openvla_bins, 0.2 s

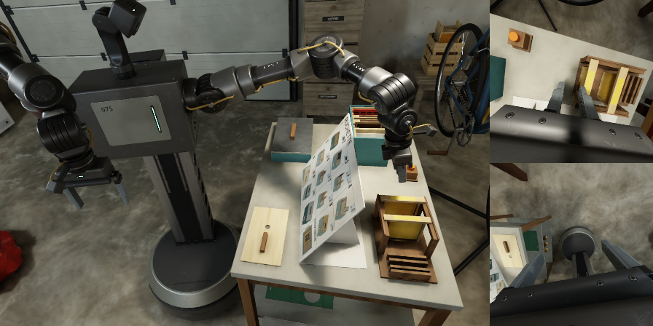R -356 95 782, 10 76 64, -99 11 3, 110. L 471 35 944, 34 74 57, -19 65 -73, 27. Base. Camera 846, -10 -76 -64

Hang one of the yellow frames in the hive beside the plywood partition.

128 128 128 128 128 128 255 127 142 114 128 128 128 62 128 128 128
